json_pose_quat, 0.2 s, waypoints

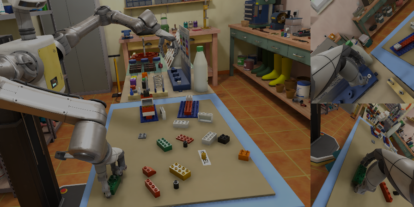R 424 -540 27, 1 0 -100, 24 97 0, 78, tips 11 4 134, 26 98 135, 7 98 135, -11 43 71. L 684 271 228, 0 0 -100, -98 21 0, 44, tips 14 -21 134, 26 -81 135, 7 -81 135, -11 -44 71. Base. Camera 575 -1170 520, 0 93 -37, 99 -4 -9
{"right": {"position": [0.424, -0.540, 0.027], "rotation": [0.004, 0.121, 0.993, 0.001], "gripper": 0.078, "thumb": [0.011, 0.004, 0.134], "index": [0.026, 0.098, 0.135], "middle": [0.007, 0.098, 0.135], "ring": [-0.011, 0.043, 0.071]}, "left": {"position": [0.684, 0.271, 0.228], "rotation": [0.000, -0.629, 0.777, 0.000], "gripper": 0.044, "thumb": [0.014, -0.021, 0.134], "index": [0.026, -0.081, 0.135], "middle": [0.007, -0.081, 0.135], "ring": [-0.011, -0.044, 0.071]}, "base": [0.000, 0.000, 0.000]}

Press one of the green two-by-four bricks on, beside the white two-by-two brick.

{"right": {"position": [0.424, -0.541, 0.026], "gripper": 0.065, "thumb": [0.012, 0.012, 0.134], "index": [0.026, 0.090, 0.135], "middle": [0.007, 0.090, 0.135], "ring": [-0.010, 0.043, 0.071]}, "left": {"thumb": [0.013, -0.020, 0.134]}}
